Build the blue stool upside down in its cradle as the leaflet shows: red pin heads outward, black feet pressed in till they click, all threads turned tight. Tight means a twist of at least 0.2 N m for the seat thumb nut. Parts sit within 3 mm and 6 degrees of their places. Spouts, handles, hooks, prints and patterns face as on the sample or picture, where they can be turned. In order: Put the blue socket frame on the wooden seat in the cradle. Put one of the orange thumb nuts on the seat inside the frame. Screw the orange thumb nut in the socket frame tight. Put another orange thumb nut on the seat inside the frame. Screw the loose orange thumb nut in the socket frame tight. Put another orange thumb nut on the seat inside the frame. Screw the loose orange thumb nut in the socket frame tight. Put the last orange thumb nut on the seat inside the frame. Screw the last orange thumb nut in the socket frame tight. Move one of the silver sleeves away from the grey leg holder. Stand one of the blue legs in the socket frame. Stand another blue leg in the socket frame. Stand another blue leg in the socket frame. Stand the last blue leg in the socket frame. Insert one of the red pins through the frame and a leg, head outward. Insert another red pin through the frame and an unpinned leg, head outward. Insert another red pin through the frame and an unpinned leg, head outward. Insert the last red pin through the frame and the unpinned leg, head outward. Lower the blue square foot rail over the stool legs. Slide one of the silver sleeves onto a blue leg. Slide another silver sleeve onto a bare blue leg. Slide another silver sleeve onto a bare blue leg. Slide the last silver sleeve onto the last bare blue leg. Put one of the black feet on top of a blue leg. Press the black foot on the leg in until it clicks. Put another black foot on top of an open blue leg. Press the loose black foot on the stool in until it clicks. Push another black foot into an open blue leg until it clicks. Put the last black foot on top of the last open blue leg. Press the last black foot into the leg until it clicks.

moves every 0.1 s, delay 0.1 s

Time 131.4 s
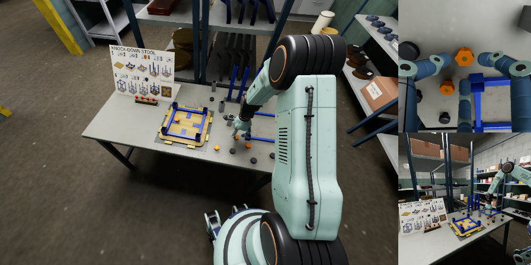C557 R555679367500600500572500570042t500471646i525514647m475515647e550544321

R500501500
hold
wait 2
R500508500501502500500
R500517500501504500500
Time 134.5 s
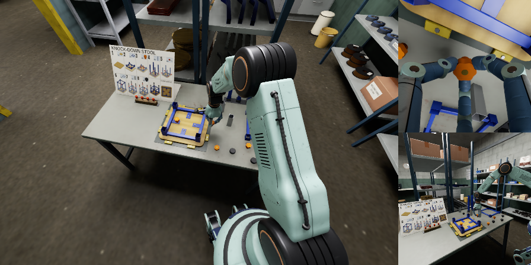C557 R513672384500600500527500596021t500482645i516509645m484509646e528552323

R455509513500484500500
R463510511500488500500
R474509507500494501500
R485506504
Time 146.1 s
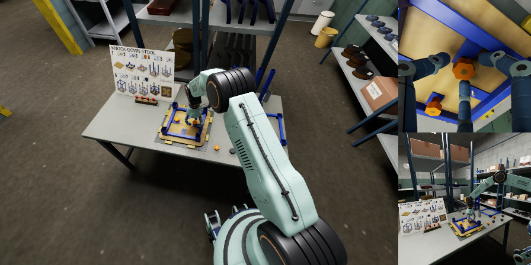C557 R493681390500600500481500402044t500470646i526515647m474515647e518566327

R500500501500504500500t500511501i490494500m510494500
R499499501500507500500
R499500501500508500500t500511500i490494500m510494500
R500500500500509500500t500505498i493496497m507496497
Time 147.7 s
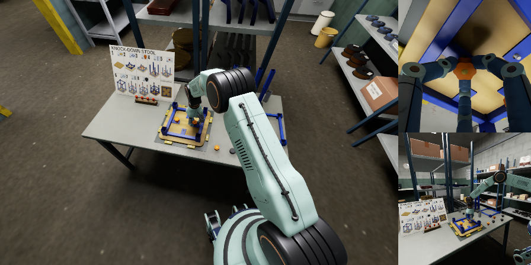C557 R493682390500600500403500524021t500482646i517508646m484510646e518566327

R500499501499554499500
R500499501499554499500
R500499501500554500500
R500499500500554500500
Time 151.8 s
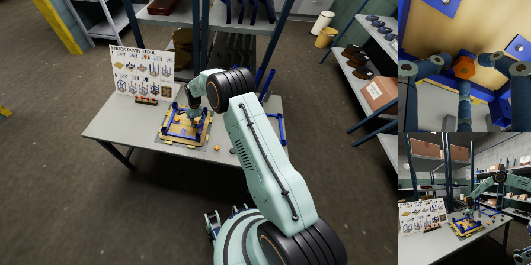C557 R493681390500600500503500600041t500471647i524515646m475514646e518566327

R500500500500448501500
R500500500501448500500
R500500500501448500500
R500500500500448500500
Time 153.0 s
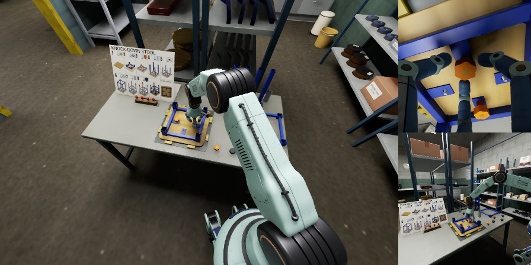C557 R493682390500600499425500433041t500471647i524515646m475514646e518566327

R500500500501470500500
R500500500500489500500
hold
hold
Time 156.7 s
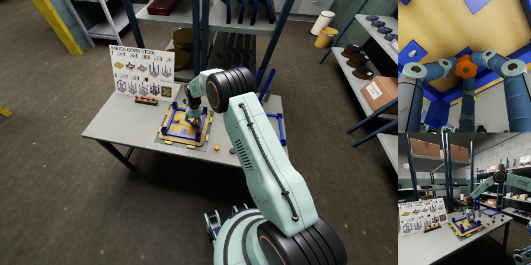C557 R492682390500600500599500517022t500482646i521505646m489514645e518566326

Rt501517492i469496485m512478488
Rt501507497i488497496m506493496
Rt500499500i501500500m499500500
R500500501t500497500i502502500m497501500
Rt500495500i503503500m495501500
Rt500491500i506508500m488502501
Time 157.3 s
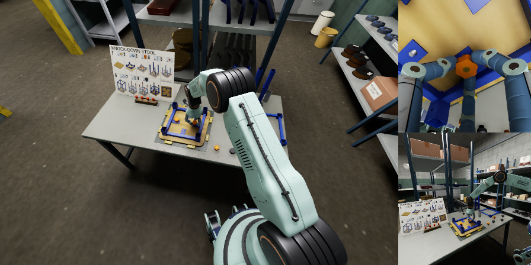C557 R493682390500600500599500516028t500479647i524505646m488516645e518566326

Rt500490500i504508500m487501501
Rt500495500i500506500m491500501
Rm496499500
Ri498501500m499498500
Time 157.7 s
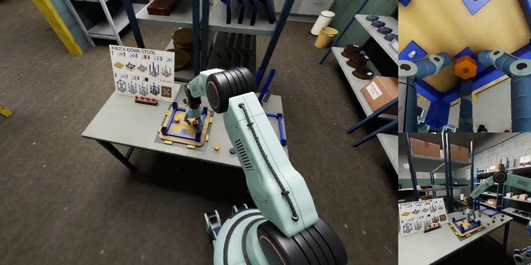C557 R493682390500600500599500516043t500470647i527514647m476516646e518566326

R500499500
R500491500
R501481500
R509473496500498500500
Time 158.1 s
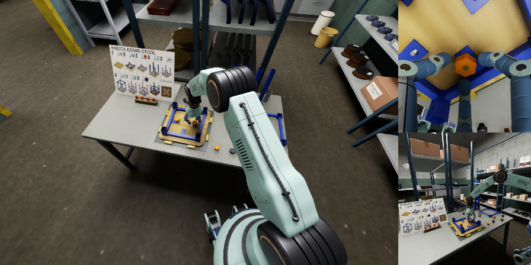C557 R493678390500600500599500516042t500471647i525514646m475515646e519563325

R521469490500495500500
R533475484500491500500
R541485481500487500500
R546493479499485500500
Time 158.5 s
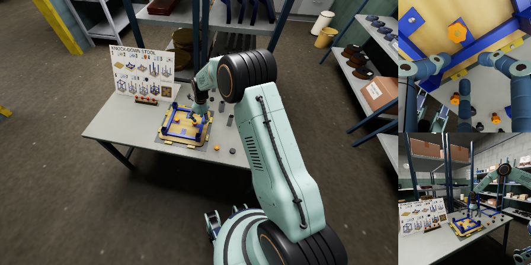C557 R506668384500600501596500528042t500471647i525514646m475515646e526549321

R547497479499484500500
R547501479500484499500
R546503479500484499500
R546504478500484500500
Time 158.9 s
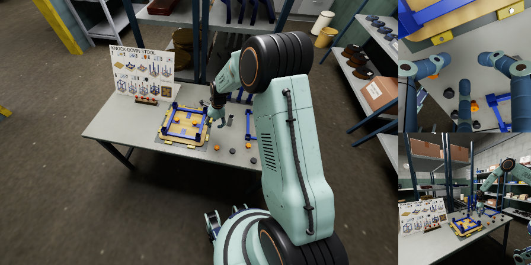C557 R526668374500600500586500551042t500471647i525514646m475514646e536540317

R546506478500485500500
R547507478500485499500
R546509479499484499500
R546510479499484500500
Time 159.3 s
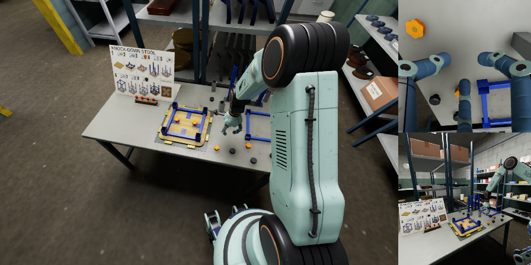C557 R546671364500600500572500569042t500471647i525514646m475514646e546537315

R545512480500484500500
R542513481500485499500
R540514482500486499500
R531512487500489500500
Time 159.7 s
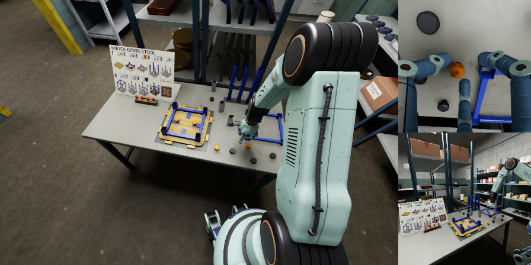C557 R565676356500600500555500584042t500471647i525514646m475514646e556537316

R522510490500492500500
R512506495500495499500
hold
hold
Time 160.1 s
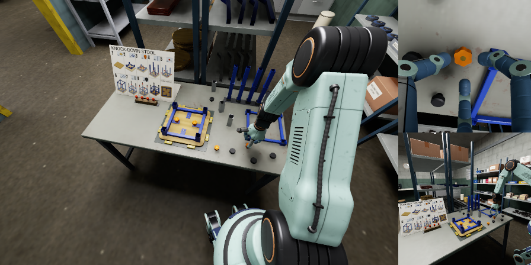C557 R571679353500600500548500588042t500471647i525514646m475514646e559539316

R500501500500506500500
R500502499500511500500
R499503499500515500500
R499504499499517500500
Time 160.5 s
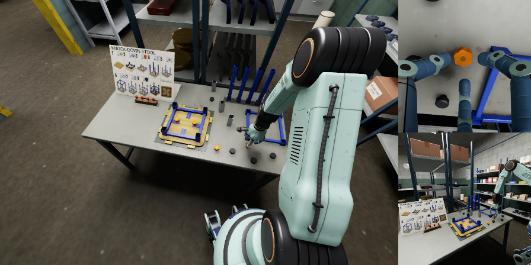C557 R571680353500600500560500580042t500471647i525514646m475514646e559539317

R499504499499518500500
R500505499500518500500
R500506499500517500500
R500508499500516500500
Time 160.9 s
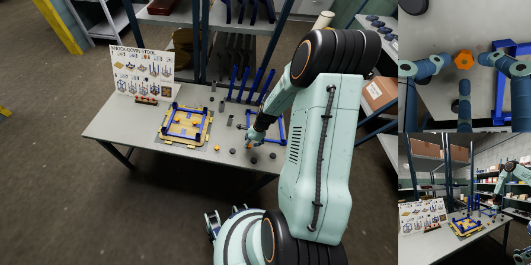C557 R571682353500600500579500562042t500471647i525514646m475514646e560541318

R499513500500511500500
R500516500
R500511500500501500500
hold
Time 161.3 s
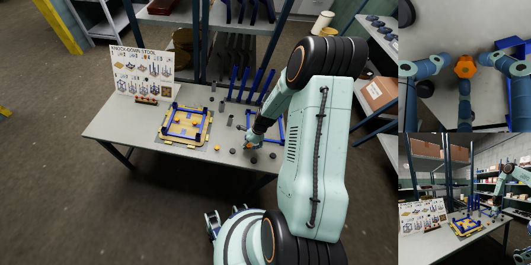C557 R571687352500600499585501553042t500471647i525514646m475514646e560545321

hold
Rt500506500i495498500m505497500
Rt500512500i490495500m510494500
Rt500512500i490495500
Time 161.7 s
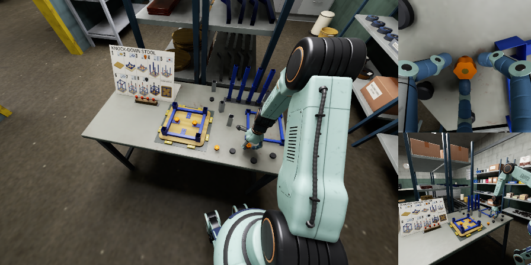C557 R571687353500600500585500553033t500476647i522512647m479512647e560545321

Rt500509496i489494495m511494495
Rt500518490i476486485m523486485
Rt500524486i470482478m530482478
R500498500t500526485i468482477m531482477
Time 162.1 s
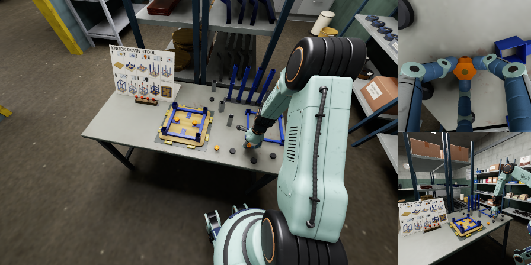C557 R571687353500600500585500553021t500482646i516509645m484509645e560545321

R499489500500498500500t500529482i466481472m534481472
R497478501500496500500i466481473
R486469505500491500500t500528483m534481473
R473467509500486500500
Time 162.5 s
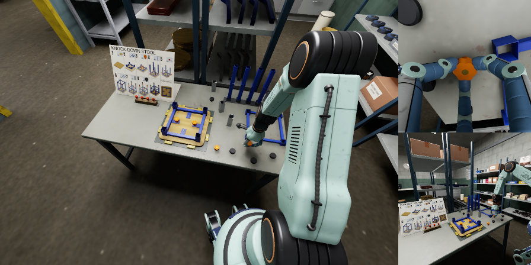C557 R568679354500600500581500559021t500482645i516510645m484509645e558539317

R462472513500483500500
R456478516500481500500
R453484516500481500500
R452488516500482500500
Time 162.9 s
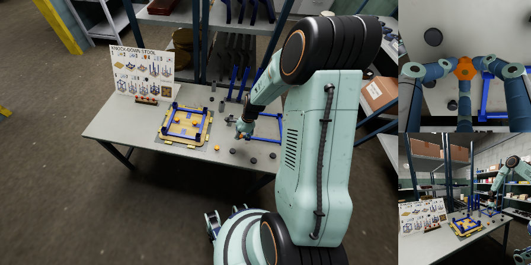C557 R550669360501600500562499579021t500482645i516510645m484509645e547534312

R451491517500482501500
R450492517500481501500
R450493516500482501500
R450494516500482500500
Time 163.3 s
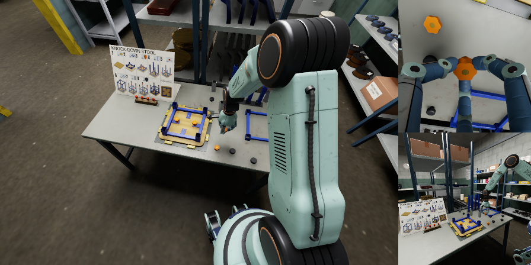C557 R529665367501600500538500592021t500482645i516510645m484509645e537535313

R449494516500481500500
R449496515500482501500
R450500514500482501500
R451506512500482501500
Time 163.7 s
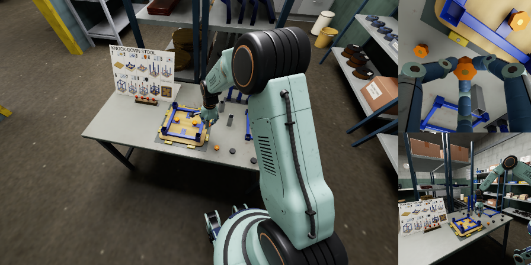C557 R506663374501600500511500599021t500483645i516510645m484509645e526541315

R451512510500482501500
R452518508500482501500
R456521507501483501500
R460522506501484500500
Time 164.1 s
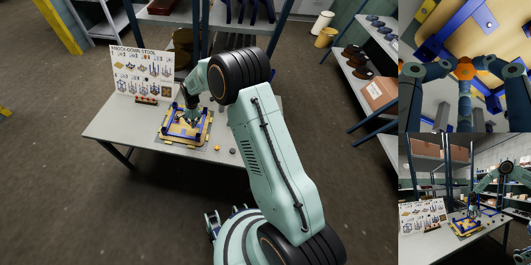C557 R486670378501600500484500599021t500483645i516510645m484509645e515552319

R469519504500487500500
R479514502500491501500
R489506502
R497501501
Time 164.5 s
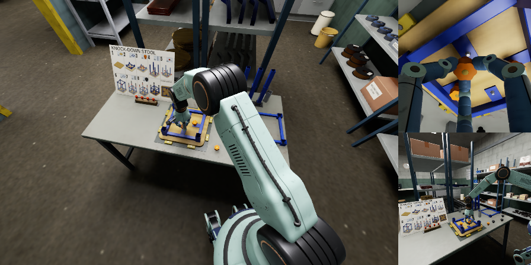C557 R476676379501600500470500596021t500483645i516510645m484509645e510560320

hold
hold
R500505500t500527483i467480473
R500510501
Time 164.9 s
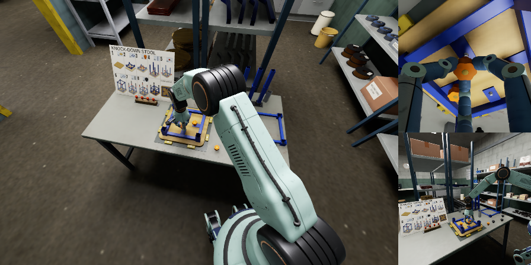C557 R475677379500600500471500596021t500482645i516510645m484509645e509561320

R500511501
R500509500
hold
hold
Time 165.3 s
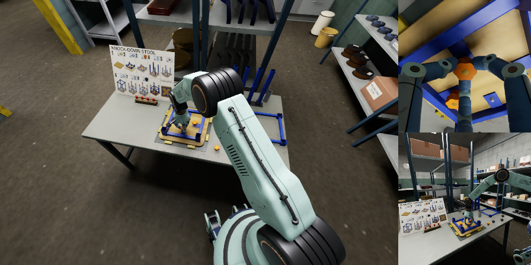C557 R475681379500600500471500596021t500483645i516509645m484510645e509563321

hold
R500500500500499500500
hold
R501501500
R501502500
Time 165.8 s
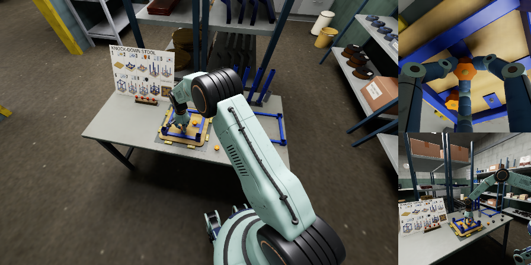C557 R475681379500600500470500595021t500483645i516510645m484509645e509563321

hold
Ri466479472m534480472
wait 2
R500502500500522500500
R500502500500544500500
R501502500500551499500
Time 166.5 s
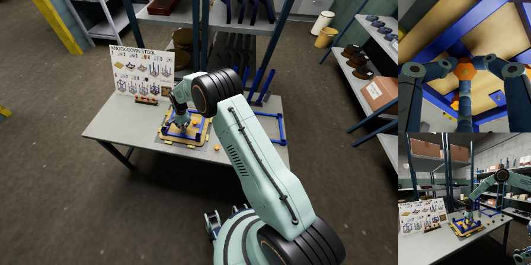C557 R475681379500600500501500600020t500482645i517509645m484510645e509563321

R501502501500552499500
R501502501500552500500
R501501501500552500500
R501501501499553500500
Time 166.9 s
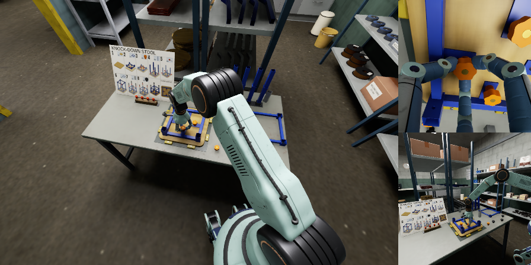C557 R475681379500600500571500571020t500482645i517508645m485509645e509564321

R501502501500553500500t500528483i464481472
R501501501500552499500
R501501501500552499500
R501501501500553499500
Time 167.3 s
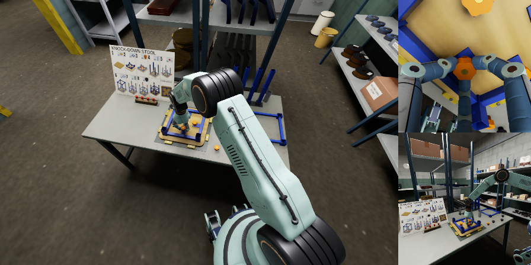C557 R475681380500600500600500501020t500482645i516509645m484509645e509564321

R501501501500553500500
R501501501499553500500
R501501502499549499500
R501501501500531499500
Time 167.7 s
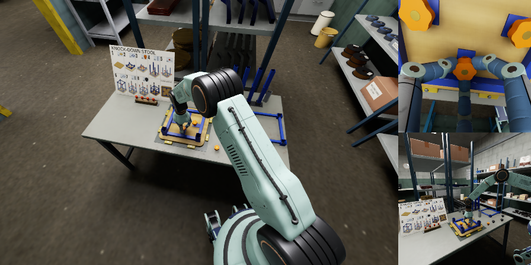C557 R475681380500600500573500431020t500482645i516509645m484509645e509564322

R501501501500512500500
hold
hold
R500500500
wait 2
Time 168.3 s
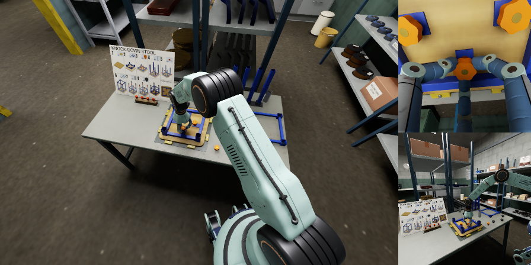C557 R475681379500600500565500424020t500482645i516509645m484509645e509564321

hold
R501501501500499500500t500524487i470483478m530482478
R501501501500498500500t500511495i486492493m514492493
R501501501500494500500t500499500i501500500m500501500
R501501501500487500500t500497500i502501500m498501500
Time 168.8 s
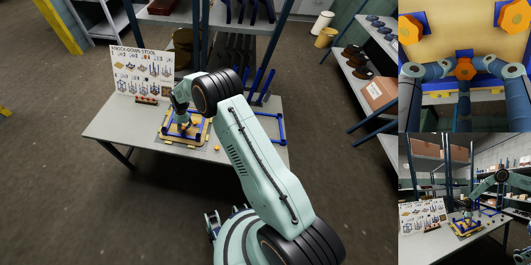C557 R475681380500600500568500427023t500481646i516510646m482509646e509564322

R501501500500470500500t500496500i504502500m497502500
R500500500500454500500t500491500i508504500m494505500
R500500500500447500500t500490501i508504501m493506500
R500499500500446500500t500493501m494505500
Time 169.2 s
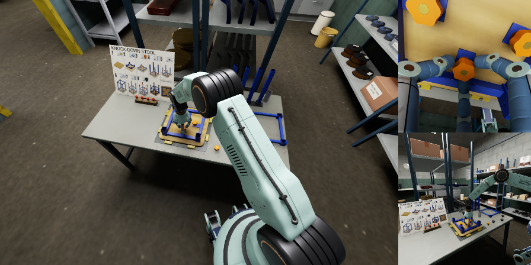C557 R475681380500600500598500478038t500472646i523513646m477513646e509564322

R500499500500445501500t500498501m497502501
R500499500500446501500
R500500500500445501500m501500500
R500500499500445500500m501499500
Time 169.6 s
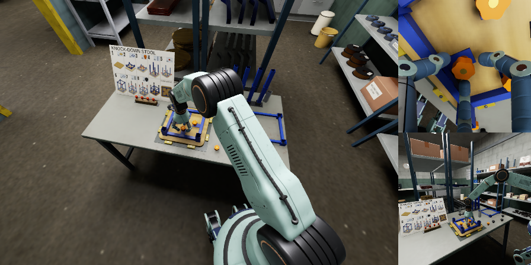C557 R475681380500600500583500556044t500470647i525515646m474515647e509564321

R500499499500445500500
R499499500500445501500
R500500500500446501500
R500500500500445501500
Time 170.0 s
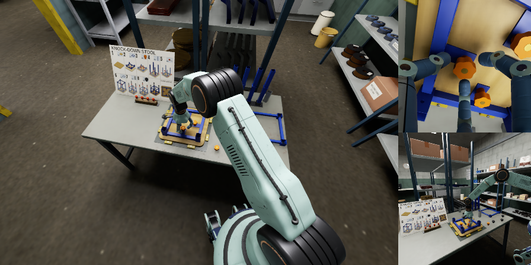C557 R475681379500600500515500599043t500470647i526515646m474515647e509563321

R500499500500446500500
R500499500501446500500
R500499500500446501500
R500499500500446501500
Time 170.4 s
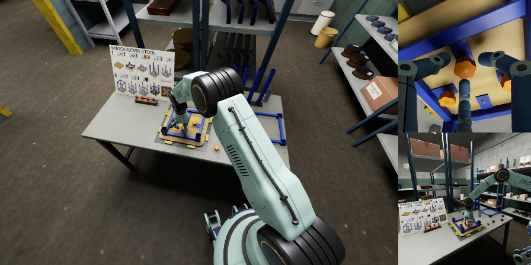C557 R475680379500600500439500579043t500470647i526515646m474515647e509563321

R500500500500446500500
R500500500500445500500
R500500500500445500500
R500499500500449500500
